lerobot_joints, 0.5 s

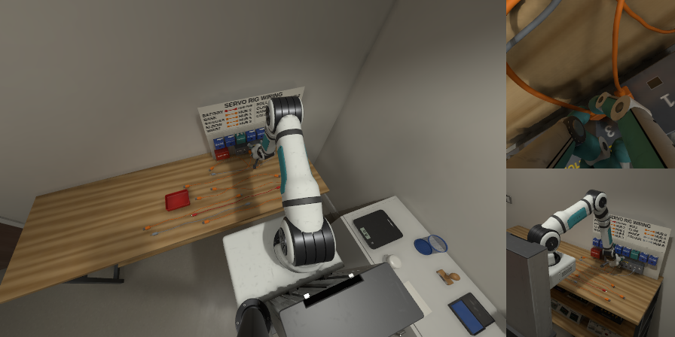R joints 12 62 99 -20 -23 9, 711 -100 51, 65 0 -76, 76 0 65, 38, tips 0 28 100, 9 -2 147, 16 22 108, -15 20 107, -8 -2 147. Torso joints 875. Camera 11 163 950, 53 -18 -83, -33 -95 0
{"j1.pos": 11.7, "j2.pos": 62.1, "j3.pos": 99.4, "j4.pos": -19.8, "j5.pos": -23.1, "j6.pos": 9.5, "grip.pos": 24, "thumb_x.pos": 0.0, "thumb_y.pos": 28.2, "thumb_z.pos": 99.7, "index_x.pos": 9.5, "index_y.pos": -2.3, "index_z.pos": 147.3, "middle_x.pos": 16.1, "middle_y.pos": 21.6, "middle_z.pos": 107.9, "ring_x.pos": -15.3, "ring_y.pos": 20.4, "ring_z.pos": 107.4, "little_x.pos": -8.4, "little_y.pos": -2.3, "little_z.pos": 147.3, "t1.pos": 874.8}

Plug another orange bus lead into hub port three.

{"j1.pos": 11.6, "j2.pos": 62.1, "j3.pos": 99.3, "j4.pos": -19.7, "j5.pos": -23.4, "j6.pos": 9.4, "grip.pos": 24, "thumb_x.pos": 0.0, "thumb_y.pos": 28.2, "thumb_z.pos": 99.7, "index_x.pos": 11.6, "index_y.pos": -11.9, "index_z.pos": 149.2, "middle_x.pos": 16.1, "middle_y.pos": 21.7, "middle_z.pos": 107.9, "ring_x.pos": -15.4, "ring_y.pos": 20.6, "ring_z.pos": 107.4, "little_x.pos": -16.1, "little_y.pos": -11.0, "little_z.pos": 147.9, "t1.pos": 874.8}
